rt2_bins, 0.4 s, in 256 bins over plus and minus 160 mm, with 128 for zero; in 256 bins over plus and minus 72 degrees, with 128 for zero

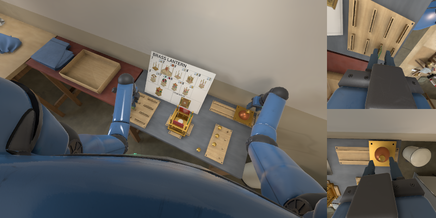R 627 -406 129, 20 0 -98, 1 -100 1, 44. L 477 308 120, 0 -1 -100, -100 2 0, 22. Base. Camera 91 16 932, 43 12 -89, 26 -97 0

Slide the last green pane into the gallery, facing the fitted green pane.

0 128 128 128 128 128 128 136 131 161 111 128 128 112 194 128 128 128
